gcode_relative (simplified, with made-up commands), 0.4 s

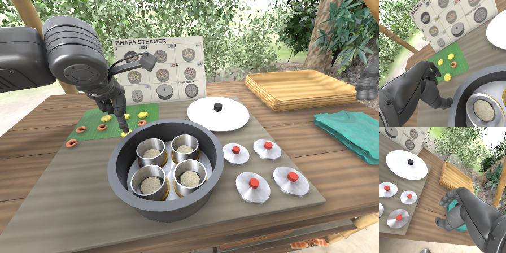R 455 -325 242, -1 0 -100, 100 0 -1, 33, tips 15 23 124, 23 71 125, 7 71 125, -10 40 66, -21 39 59. L 518 213 132, 0 -1 -100, -91 -41 1, 41, tips 15 -5 123, 16 -78 109, 6 -43 74, -10 -40 66, -21 -39 60. Base. Camera 191 5 381, 77 6 -63, 6 -100 -1

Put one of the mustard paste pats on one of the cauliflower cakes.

T1 G91 G1 X0.0 Y0.0 Z0.0 A0.0 B0.0 C0.0 S33.3
T2 G91 G1 X78.3 Y48.1 Z-29.9 A0.0 B0.1 C-7.6 S28.7
T2 M100 (thumb) 0.5 -8.5 -5.6
T2 M100 (index) 0.5 4.2 -1.5
T2 M100 (middle) 0.0 0.0 -1.0
